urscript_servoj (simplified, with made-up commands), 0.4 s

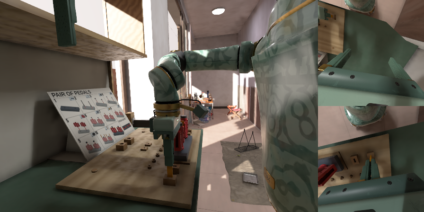R joints 104 16 -105 114 114 -91 127, 381 -19 879, 0 0 -100, 2 100 0, 4. L joints 136 51 -99 101 163 -131 99, 460 268 1141, 0 0 -100, 0 100 0, 110. Torso joints 269. Base. Camera 299 397 1078, 24 -96 -13, -97 -24 -5
right: servoj([1.8131, 0.2738, -1.8296, 1.9966, 1.9874, -1.5845, 2.2121])
right: rq_move(246)
left: servoj([2.3696, 0.8960, -1.7320, 1.7665, 2.8396, -2.2790, 1.7212])
left: rq_move(0)
set_torso([0.269])
set_base([0.000, 0.000, 0.0000])

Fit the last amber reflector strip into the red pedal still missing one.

right: servoj([1.8892, 0.3074, -1.8027, 2.0364, 2.0757, -1.6059, 2.2097])
right: rq_move(255)
left: servoj([2.3702, 0.8950, -1.7321, 1.7669, 2.8400, -2.2788, 1.7222])
set_base([0.000, 0.000, -0.0002])
